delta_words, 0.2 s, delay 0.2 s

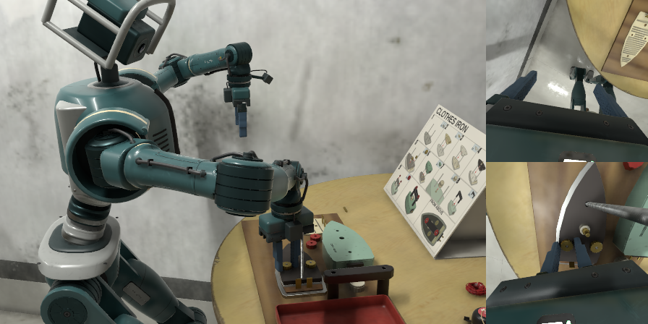R 74 636 1070, 0 100 0, 92 0 39, 28. L -22 459 1538, 0 100 1, 10 1 -99, 110. Base. Camera 1467, -1 35 94, 100 4 0

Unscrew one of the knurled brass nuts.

R cw 28 close 28 L right 0 B500500500
